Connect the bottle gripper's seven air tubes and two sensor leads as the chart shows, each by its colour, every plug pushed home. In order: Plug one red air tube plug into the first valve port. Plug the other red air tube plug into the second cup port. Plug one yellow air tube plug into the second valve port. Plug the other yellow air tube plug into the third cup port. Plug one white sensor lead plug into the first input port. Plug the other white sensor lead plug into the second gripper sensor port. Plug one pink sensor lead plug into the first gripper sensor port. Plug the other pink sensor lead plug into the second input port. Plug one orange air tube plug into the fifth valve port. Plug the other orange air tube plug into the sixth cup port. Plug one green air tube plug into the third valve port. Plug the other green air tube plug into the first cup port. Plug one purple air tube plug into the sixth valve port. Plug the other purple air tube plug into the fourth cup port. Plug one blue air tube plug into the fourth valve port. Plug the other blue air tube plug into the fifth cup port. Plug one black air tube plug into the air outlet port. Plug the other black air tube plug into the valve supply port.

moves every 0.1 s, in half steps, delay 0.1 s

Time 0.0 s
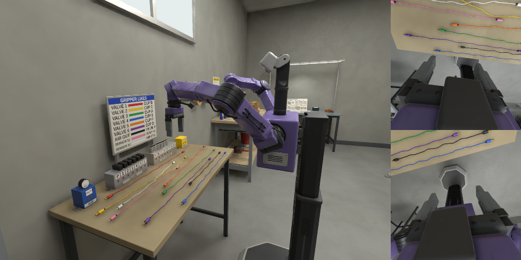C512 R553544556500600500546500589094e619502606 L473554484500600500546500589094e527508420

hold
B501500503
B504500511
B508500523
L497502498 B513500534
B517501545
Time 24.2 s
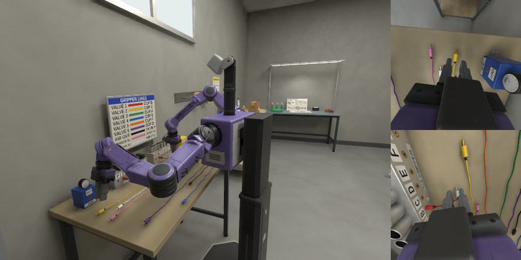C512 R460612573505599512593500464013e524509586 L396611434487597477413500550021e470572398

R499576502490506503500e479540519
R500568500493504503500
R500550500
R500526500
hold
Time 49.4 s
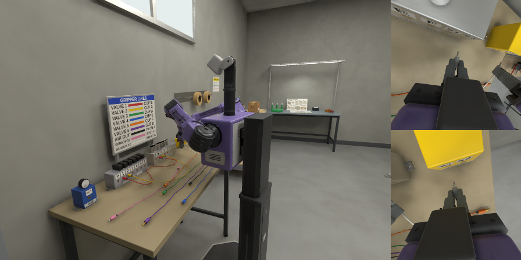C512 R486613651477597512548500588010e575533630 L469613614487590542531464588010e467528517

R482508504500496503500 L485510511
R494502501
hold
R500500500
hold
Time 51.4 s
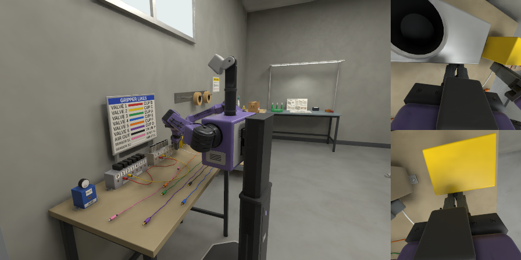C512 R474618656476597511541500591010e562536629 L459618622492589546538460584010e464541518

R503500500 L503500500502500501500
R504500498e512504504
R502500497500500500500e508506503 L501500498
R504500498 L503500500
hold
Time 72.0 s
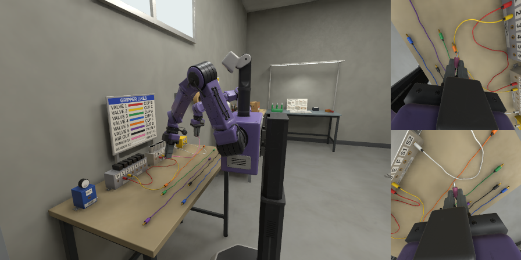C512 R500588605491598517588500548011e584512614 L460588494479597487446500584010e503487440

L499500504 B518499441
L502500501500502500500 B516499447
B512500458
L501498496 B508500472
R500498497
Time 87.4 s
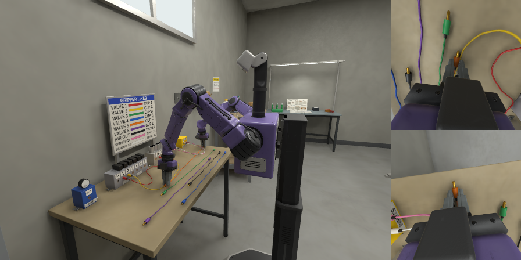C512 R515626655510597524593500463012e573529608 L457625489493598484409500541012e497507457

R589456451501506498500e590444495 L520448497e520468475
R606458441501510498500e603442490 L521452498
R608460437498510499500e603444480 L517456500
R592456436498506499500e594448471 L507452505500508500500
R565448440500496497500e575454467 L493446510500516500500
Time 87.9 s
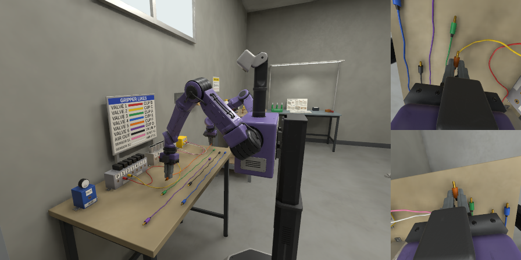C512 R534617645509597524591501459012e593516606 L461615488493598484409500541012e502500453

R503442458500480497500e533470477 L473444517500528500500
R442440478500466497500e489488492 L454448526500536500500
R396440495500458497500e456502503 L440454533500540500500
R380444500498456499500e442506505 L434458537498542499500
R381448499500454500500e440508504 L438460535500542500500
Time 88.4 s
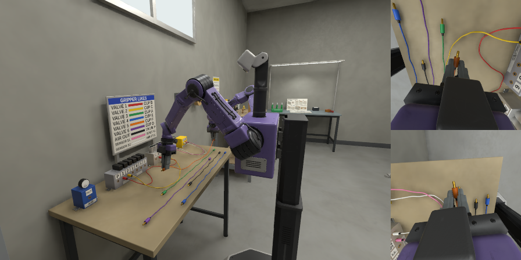C512 R535606636507597525596500471012e599511603 L456604492490598486417500556012e502498448

R387454490499454502500e440508501 L444464534502544501500
R396468477500454503500e444510499 L454476531503544502500
R404486466500454503500e447510499 L460492533505544503500
R412504455502452501500e451512497 L465506532507544505500
R418514446502452501500e452512498 L470516532507544505500
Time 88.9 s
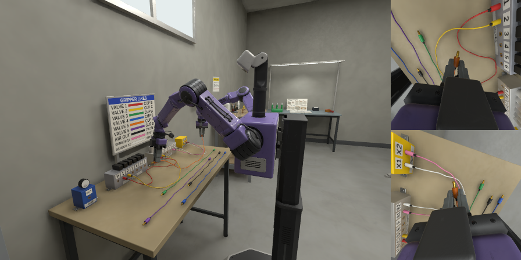C512 R508596633498597526600499509012e585512603 L443596500485598491443499582012e496503446

R423520440500454503500e453514496 L474520530507544505500
R425522437499454502500e452516495 L477522533508546506500
R426524435499454502500e451518492 L478524531509546504500
R426524435499454502500e450520491 L478524531509546504500
R426524435500454503500e450522491 L478524531509544501500
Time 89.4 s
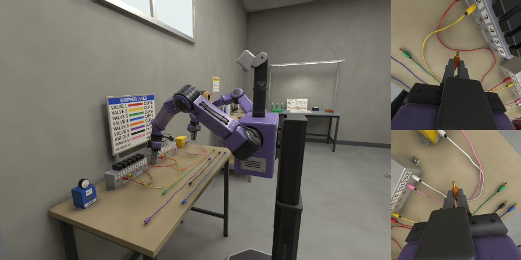C512 R491601620489597523590499543012e574516601 L437601507481598502474493596012e490509444

R426524435500454503500e448524490 L480524532509544501500
R426524435502454501500e448526487 L480524532509544501500
R426526435502454501500e446530486 L480524532509544501500
R428530439500454503500 L477528533510546500500
R430536450499454502500 L477534533510544500500
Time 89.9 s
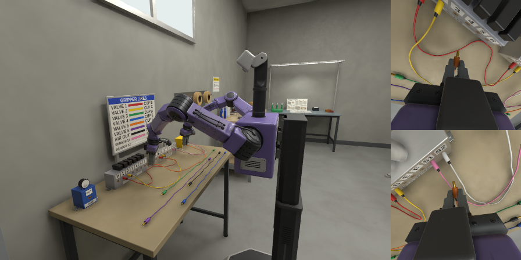C512 R474606606482597519570499572012e562521599 L432606515483597515508486599012e483518442

R436548472499456502500 L470548535510542500500
R443558494502460501500 L469556537508538499500
R454550509500472503500 L466548530506528499500
R464532516500484503500 L471530524504516501500
R479512512 L481512513
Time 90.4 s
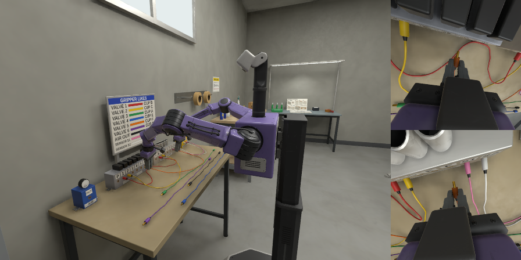C512 R460616600477597512544500590012e551532596 L425616522490596525537480591012e477533444

L494502505502502501500
hold
hold
hold
hold
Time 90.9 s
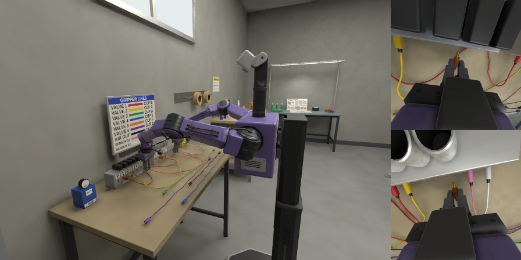C512 R458618601475596511541500591012e550534596 L423617524490596527540479589012e477537446

R500500500500498500500
R496500502 L496500502
R487502508502498504500 L487502508502500504500
R480502510504500505500 L480504510
R476502513 L476502513502498504500
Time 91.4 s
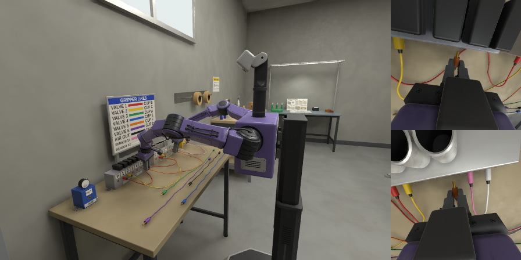C512 R457618602475596511541500591012e549535596 L422618524490596527540479589012e477537447

R477502511 L479500512
R480500508 L480500510
R480500510500500503500 L477500511502500504500
R476502513501500506500 L476502513501500506500
R474502513503500507500 L474502513503498507500
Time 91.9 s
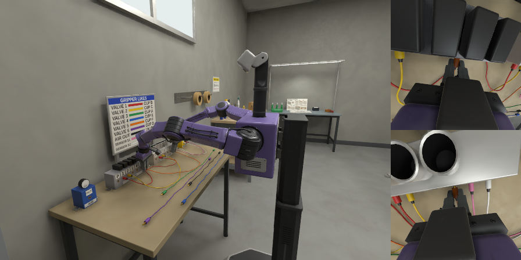C512 R453618603474596512541500591012e546538594 L419618526489596527540479589012e477541451

R471502514 L470504515
R468500517500502500500 L467502516503500500500
R470498515497502493500 L467500516499502492500
R472498515496500495500 L471502514
R480500510499500502500 L480504510502500501500
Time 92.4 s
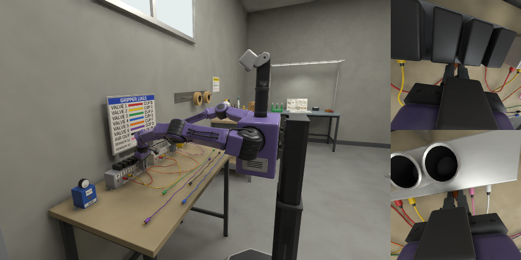C512 R451618604475596511541500591013e543541591 L416617527490596526540480589012e478545455

R484502508503500510500e511498513 L484504508
R494502505503502507500e514490515 L492504504
R499500502 L499504502503498502500
R502500501 L500504500
R502500501502500501500 L500504500
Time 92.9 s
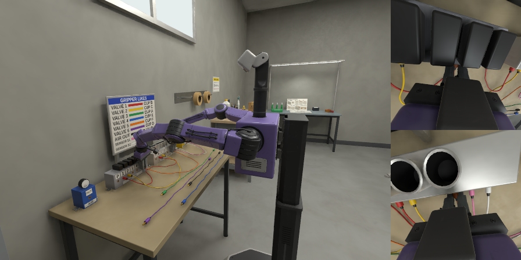C512 R451618604476596511541500591012e544541592 L416617527491596527540479589012e477544454

L500504500
hold
R500500500500500500500
hold
hold
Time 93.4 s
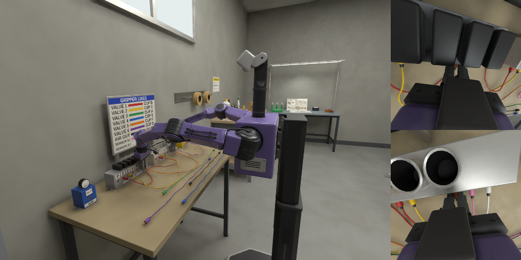C512 R451618604475596511541500591012e545540593 L416617527490596527540479589012e477543453

L500500500
hold
hold
hold
R502500501500500500510 L500500500500500500510
R502500501500500500509 L500500500500500500509
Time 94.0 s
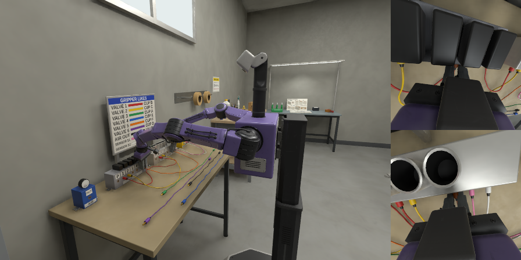C512 R451618604475596511541500591012e545540593 L416617527490596527540479589013e477543453

hold
hold
R504492498500502500500 L506494499
R511474495500504500500 L512478496499496502500
R525458496500512500500 L521464491497488500500
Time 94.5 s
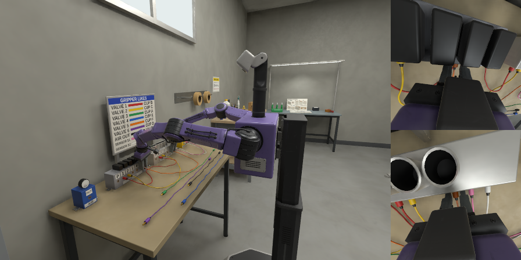C512 R451618605475596511541500591021e545540593 L417617527490596527540479589021e477542453

R548452502500524500500 L532458476496476502500
R566462510500536500500 L539464462496466502500
R578478519498542499500 L540480450495460504500
R580492522498544499500e549458520 L539492445493458503500
R580500525500546497500e548466519 L536500442494456501500
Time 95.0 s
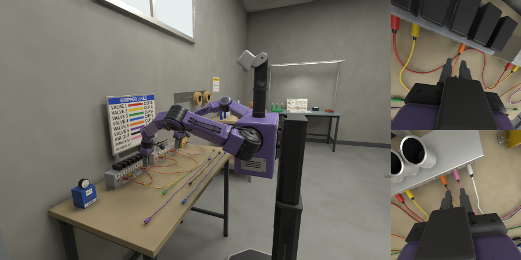C512 R463610606478596517560500580021e553528596 L424610520483596521520482596021e479528446

R581504528500546497500e546468515 L535502441494456501500
R581502528498546499500e543468511 L536502442494456501500
R582502526498546499500e544466507 L537502441493456500500
R582500526498548499500e543470506 L537500441493456500500e533452499
R582502526500548497500e541472505 L537500441493456500500e533456502
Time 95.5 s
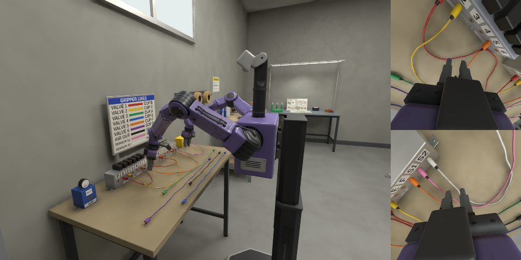C512 R479610612484596522582501557021e564521600 L431611508477597512490486599021e486515443

R582502526500546497500 L539500442493456500500e535458506
R582502526501546498500 L539500442493456500500e535460510
R582500526500546500500 L539500442493456500500
R582500526500546500500 L539500442493456500500
R582502526498546499500 L539502442492458497500
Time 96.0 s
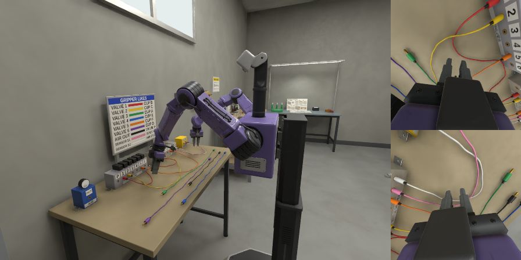C512 R499611618494596526598501522021e573515601 L440611494475597498455491589021e494505444

R582502526500546497500e540482499 L539502442492458497500
R580502525500546497500e540484499 L540502440492456497500
R580500525500546497500e540484499 L542500441494456498500
R581500524500546500500e540484496 L542500441495456497500
R581500524500546500500e538484495 L541500443495458497500
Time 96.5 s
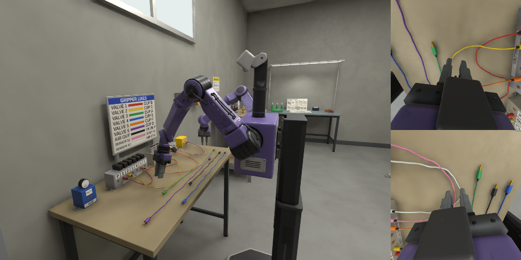C512 R517611624503597526599500486021e583510600 L449611481479597485428495569021e501499447

R578502521500544500500e536486494 L539502445493458495500
R569502520500540497500e531488495 L534500453493464495500
R553502516500532497500 L527500465496472495500
R536500511500522497500 L518500478498482496500
R520500507500512500500 L509502487498490499500
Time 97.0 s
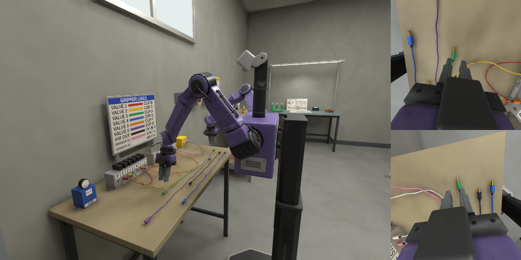C512 R532611628511597523591500458021e591507600 L457611471488597478412500547021e506495447

R510500503 L503502492
R506500502500502500500 L502500497500498500500
hold
hold
hold
R498518499500496500500 L500518500
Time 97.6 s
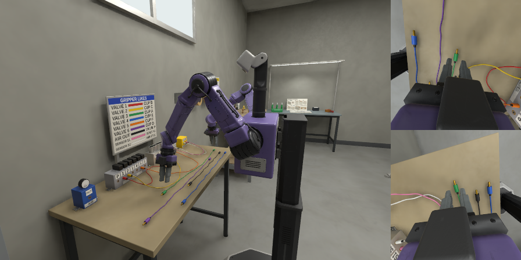C512 R534611629512597523589500454021e592507599 L458611470489597477410500544021e507495447

R497538498500492500500 L500538500
R498562496500490500500e474526519 L499564502e469530530
R497572498500492500500e470532521 L498574503e464538533
R500564497e474530519 L499566502e469534530
R498546499e479522512 L500546500e481524523
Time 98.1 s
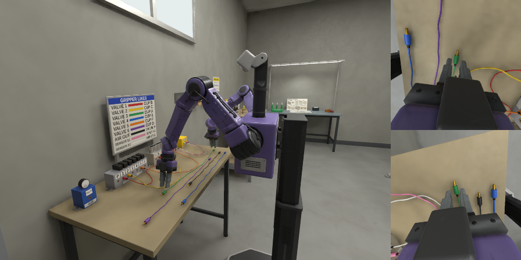C512 R534620628511597523591500458021e588510602 L458620470489597477410501544021e502499451

R501524498 L501522498e491512513
Le497506505
hold
R500500500500500500497 L500502500500500500497
hold
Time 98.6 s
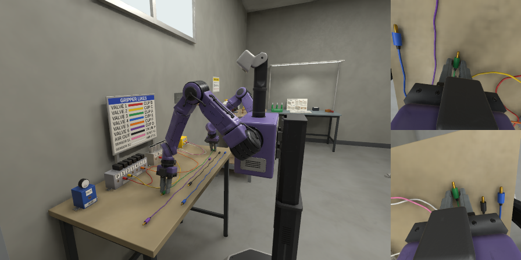C512 R534626628511597523591500459022e585513603 L458626470489597477410500544021e499503454

R500500500500500500482 L500500500500500500482
hold
R500500500
hold
hold
R494480498500498500500 L496480502500502500500
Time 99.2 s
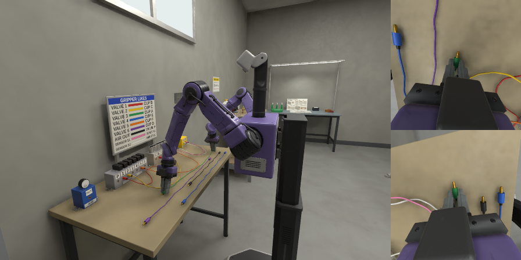C512 R534626628511597523591500459012e585513603 L458626470489597477410500544012e500503454

R486458495500494500500 L490458503500504500500
R468434487500486500500e513476485 L477434505500514500500
R449422476500476500500e509478484 L465422504500522500500
R428422466500466500500e494482484 L450424501500532500500
R415430461501460498500e480486486 L440432499500538500500
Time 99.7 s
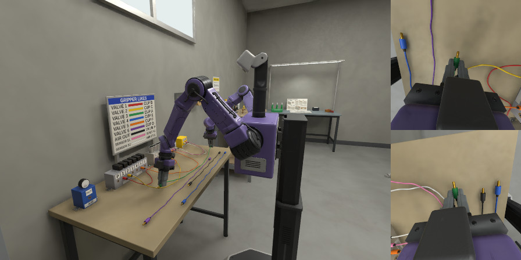C512 R528615626508597524595500468012e587510601 L453615471486597478415500552012e502499449

R409436459500456500500e472492487 L434438497500542500500
R406440455500456500500e469494488 L432440498500544500500
R409446452499456502500e467498488 L437446502500544500500
R408452447500456503500e462500488 L441452507500544500500
R407468441499456504500e458504490 L448466517499542502500
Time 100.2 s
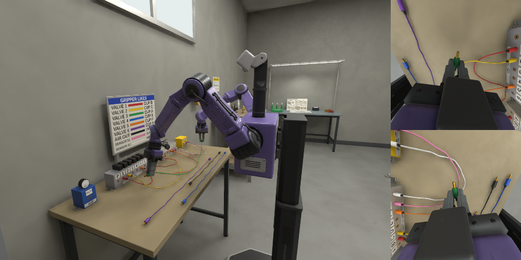C512 R507601616500597526600500501012e582507598 L439601471481597484436500577012e501497436

R407482434500456507500e455508490 L456482527499542502500
R406498425497456510500e453512491 L466498537499542502500
R408510419496456512500e450516491 L474508547500542500500
R409518413495458514500e447522492 L479516554502542501500
R410522409495458514500e445526491 L481520555502540501500
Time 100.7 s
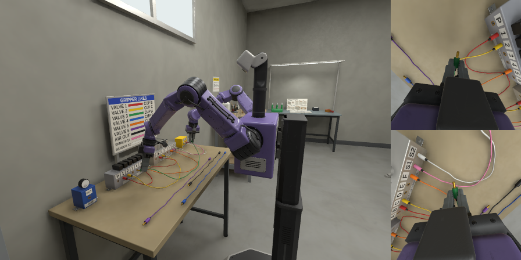C512 R487599600486596523594505534012e571509595 L431599478476597490464501593012e496502433

R409524408492458514500 L482524556502540501500
R409524408492456514500 L482522556500542500500
R410526409491456513500 L484524557500542500500
R411526407491458513500e440546487 L482522556502542501500e470538511
R411524407491458513500e439554486 L484524557502540501500e470540511
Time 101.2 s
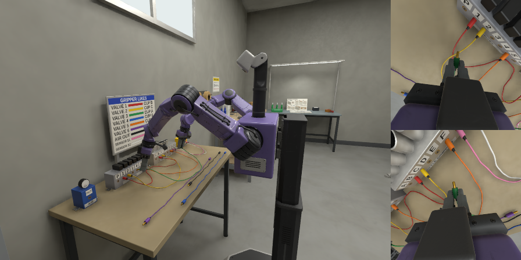C512 R467604580472595511577515562012e558516592 L427604490474597498495501600012e489509436

R411526407491458513500e438560483 L482524556502540501500
R412530413490458510500e441566480 L481530555502540501500
R417536424489458509500 L476534551502542501500
R426546449489460509500 L467548543502540501500
R435554474489464509500 L462556532502538501500
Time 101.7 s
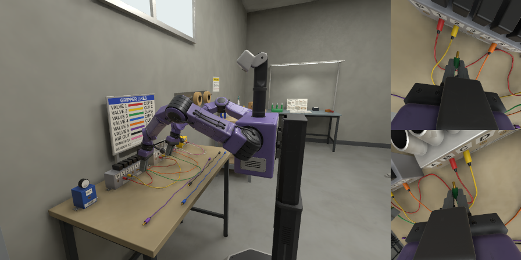C512 R448611560465593493552525581012e544529587 L422610503475596507526500596012e483518439

R449546496493476507500 L462548522500526500500
R462530505497486505500 L468528517500516500500
R478512507 L480510510
L493502503500502503500
hold
